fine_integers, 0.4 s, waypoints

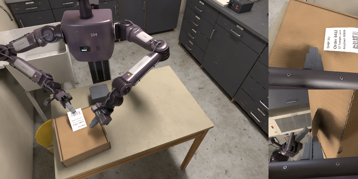R 468 -113 922, 77 61 -20, -20 -7 -98, 0. L 574 -3 927, 18 -64 -75, -90 -41 13, 0. Base. Camera 1094 165 1759, -67 7 -74, 11 99 0
46813,-11283,92243,-16044,8502,-5962,10,57366,-345,92716,21824,-13281,7111,0,0,0,0

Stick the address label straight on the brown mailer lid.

49733,-10332,91526,-16258,8673,-5825,44,57091,-1083,92518,21815,-13274,7126,0,-9,16,-2
